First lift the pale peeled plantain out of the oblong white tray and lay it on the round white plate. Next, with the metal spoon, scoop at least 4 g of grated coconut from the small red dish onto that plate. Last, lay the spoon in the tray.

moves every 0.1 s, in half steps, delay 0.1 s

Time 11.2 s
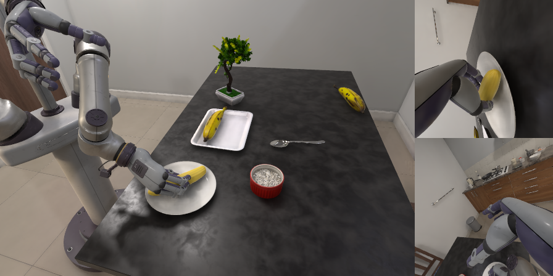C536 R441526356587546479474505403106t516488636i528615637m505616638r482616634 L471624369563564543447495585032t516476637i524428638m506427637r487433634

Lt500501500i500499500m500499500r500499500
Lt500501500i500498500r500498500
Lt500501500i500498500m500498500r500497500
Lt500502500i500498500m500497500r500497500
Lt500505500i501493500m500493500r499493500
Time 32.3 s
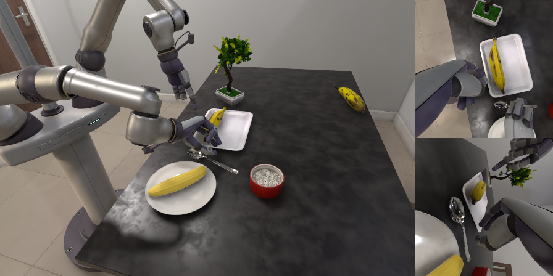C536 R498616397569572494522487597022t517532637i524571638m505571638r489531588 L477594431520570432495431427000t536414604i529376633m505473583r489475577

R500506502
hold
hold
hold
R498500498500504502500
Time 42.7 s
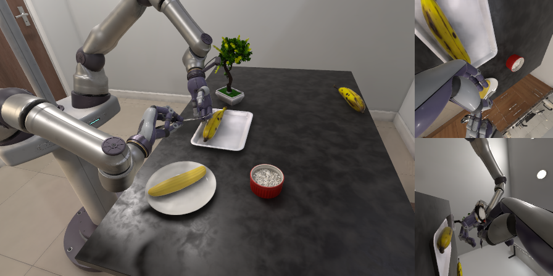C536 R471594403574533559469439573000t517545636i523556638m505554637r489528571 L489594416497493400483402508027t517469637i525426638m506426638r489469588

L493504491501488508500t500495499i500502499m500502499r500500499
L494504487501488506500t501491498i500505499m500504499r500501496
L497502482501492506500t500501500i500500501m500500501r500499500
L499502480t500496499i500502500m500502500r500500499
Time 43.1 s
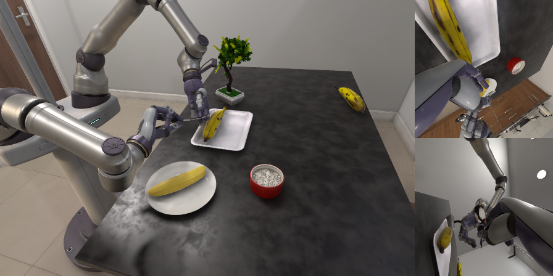C536 R471594403574533559469439573000t517545636i523556638m506554637r489528571 L488595413505494400488401506016t517462635i524430637m506430637r489470586

L501498480t499507502i500498501m500498501r500500503
Rt497520491i499487494 L502498484r500500502
L500500488
Lt500502500
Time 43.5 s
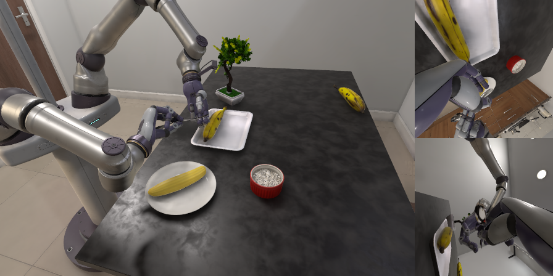C536 R471594403574533559469439573000t517545636i523555638m506554637r489528571 L489595410506494400489401506024t516468637i524428638m506428638r489469588

hold
Lt500496500i500503500m500502500
Lt500495500i500505500m500505500
Lt500495500i499505500
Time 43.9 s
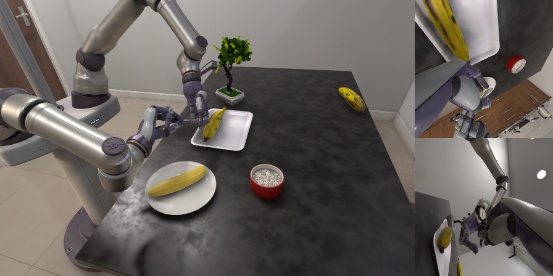C536 R471594403574533559469439573000t517545636i523555637m506554637r489528571 L489595410506494400489401506019t516466637i524431638m505430638r489469588

Lt500495500i499505500m500505500
Lt500496500i499505500m500505500
Lt500496500i499506500m500505500
Lt500495500i499506500m500505500
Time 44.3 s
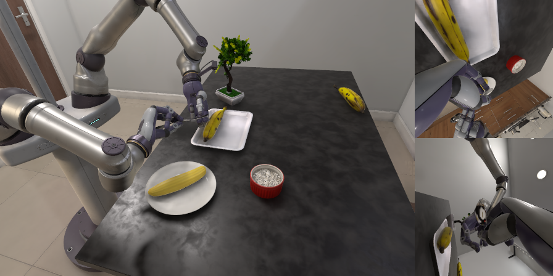C536 R471594403574533559469439573000t517545636i523555637m505554637r489528571 L489595410506494400489401506008t516461637i523437638m506436638r489469588

Lt500495500i499506500m500505500
Lt500495500i500505500m500505500
Lt500495500i500501500m500505500
Lt501488495i499507497m500504497r500501498
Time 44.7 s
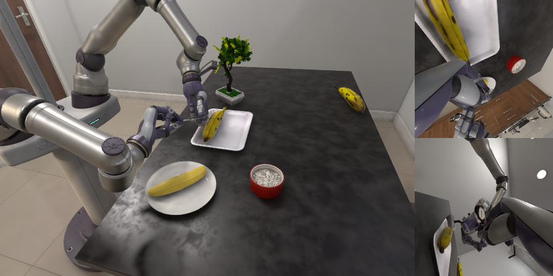C536 R471594403574533559469439573000t517545636i523555637m505554637r489528571 L489595410506494400489401506000t516457638i523441639m505441638r489469588

Lt503476489i499513494m500509494r500502495
Lt504468483i498519491m500514490
Lr500501495
Lt504470485m500514492r500501495
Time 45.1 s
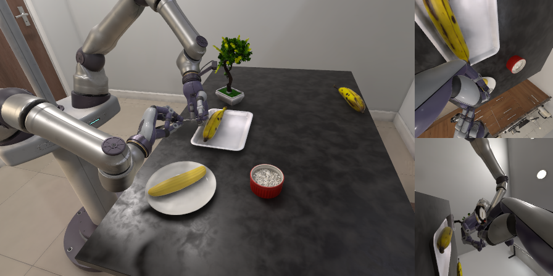C536 R471594403574533559469439573000t517545636i523555637m505554637r489528571 L489595410506494400489401506000t516454636i523442638m505442637r489471583

Lr500501495
Lr500501495
Lr500501495
Lr500501495
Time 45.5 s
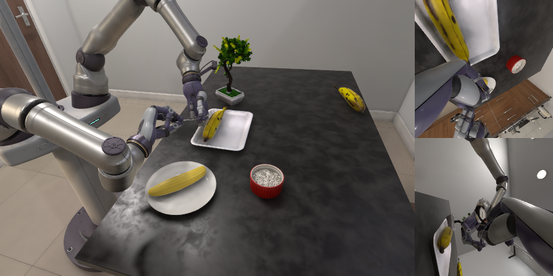C536 R471594403574533559469439573000t517545636i523555637m505554637r489528571 L489595410506494400489401506000t516454636i523442638m505442637r489472577

Rt498515494i499490496m500495498 Lr500501495
Rt499505498i500497499m500498499
Rt500499500i500501500m500501500 Lr500499497
Rt500499500i500501500m500501500
Rt499498500i500502500m500502500
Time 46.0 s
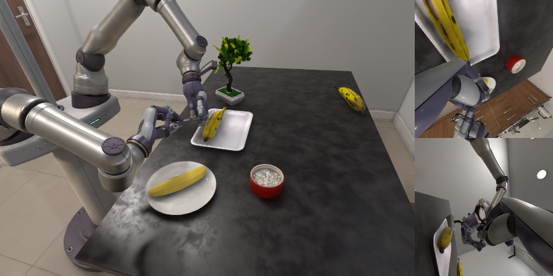C536 R471594403574533559469439573000t518543636i523557638m505555638r489528571 L489595410506494400489401506000t516454636i523442638m506442637r489472571

Rt499498500i500502500m500503500
Rt499494500i501507500m500508500r500500503
Rt499488500i501514499m500517500r500501510
Rt500484500i502516500m500518500r500501512
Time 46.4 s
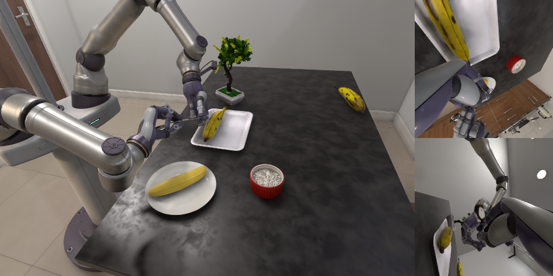C536 R471594403574533559469439573010t517537636i524564638m506564638r489528574 L489595410506494400489401506000t516454636i523442638m506442637r489472571

Rt500485500i501515500m500516500r500502510
Rt500491500r500502508
Rr500502506
hold
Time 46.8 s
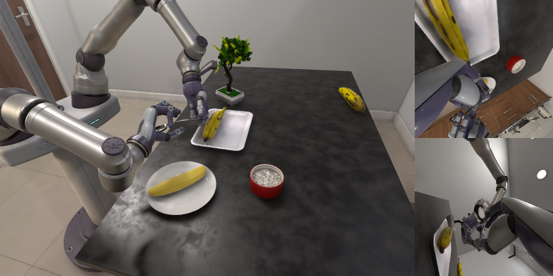C536 R471594403574533559469439573039t516523636i525579638m506580638r489530586 L489595410506494400489401506000t516454636i523442638m505442637r489472571

Ri500501500
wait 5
R500498500
R498496500
R494488499
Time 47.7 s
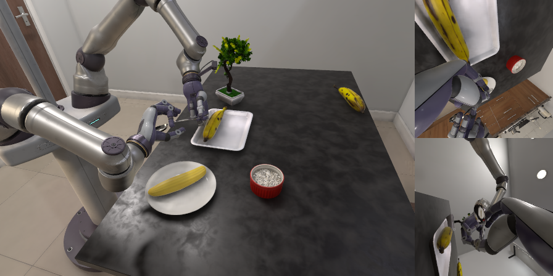C536 R471594403574533559469439573041t516523636i525580638m505580638r489531588 L489595410506494400489401506000t516454636i523442638m506442637r489472571

R489480496
R485466492
R480458489
R475452480500502502500 L504496497502498498500i498519491r500500499
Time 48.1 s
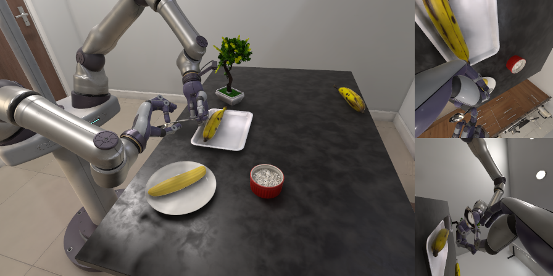C536 R468587401574533558469439573041t516523636i525580638m506580638r489531588 L489595410506494400489401506000t516454636i523442638m506442637r489472571

R471452468498504502500 L508490497503496493500
R467452452498508502500 L515482494504492489500
R465452441501512504500 L523478489508488485500
R463454427499518506500 L530470483511484480500
